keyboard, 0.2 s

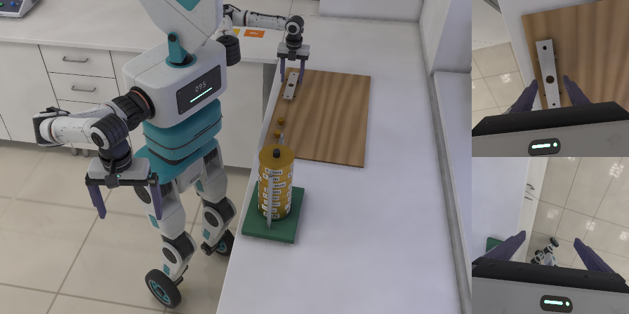R -279 912 791, 0 100 0, -100 0 5, 128. L 210 1213 1792, 0 100 0, 97 0 -24, 67. Base. Camera 1265, -2 68 73, 100 3 0

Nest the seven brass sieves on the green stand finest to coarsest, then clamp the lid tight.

L> a2 f14 s1
